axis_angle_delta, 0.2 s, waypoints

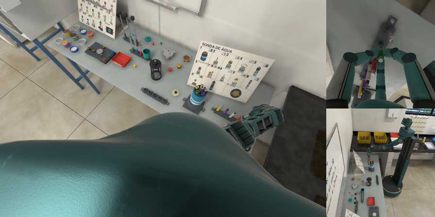R 467 -410 898, 0 1 -100, -92 40 0, 13, tips 0 -15 152, 13 7 153, -13 7 153. Base. Head 15 67. Camera 87 14 1688, 38 10 -92, 25 -97 0

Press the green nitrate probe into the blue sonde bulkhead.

position: 0.0 0.0 0.0; rotation: 0.01 0.00 -1.00 1.5; gripper: 0.0; thumb: 0.0 0.5 0.0; index: -0.5 -0.3 0.0; middle: 0.4 -0.2 0.0
base: 0.0 0.0 0.0
